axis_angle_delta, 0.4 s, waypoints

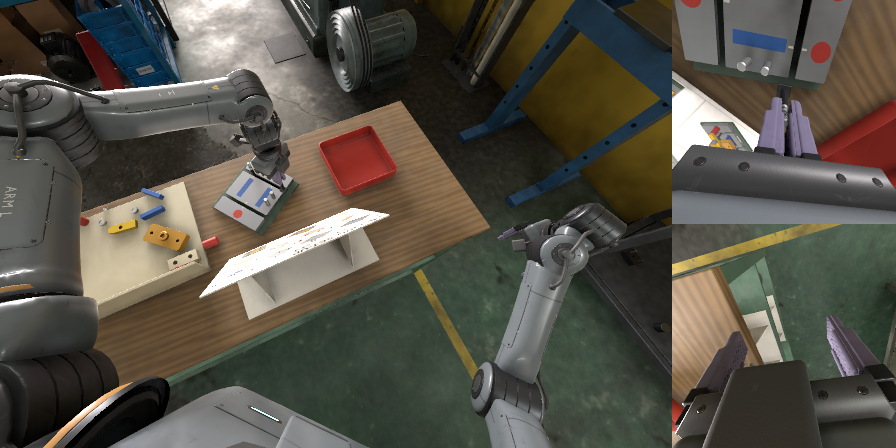R 542 -360 125, 0 0 -100, -74 -67 0, 94. L 521 323 126, 0 0 -100, 99 -15 0, 8. Base. Camera 212 20 776, 34 13 -93, 37 -93 0

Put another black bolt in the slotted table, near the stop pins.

right position: 0.0 0.0 0.0; rotation: 0.53 -0.84 -0.04 0.1
left position: 0.9 -0.5 -1.2; rotation: -0.28 -0.76 0.59 0.3; gripper: 0.0
base: 0.0 0.0 0.0
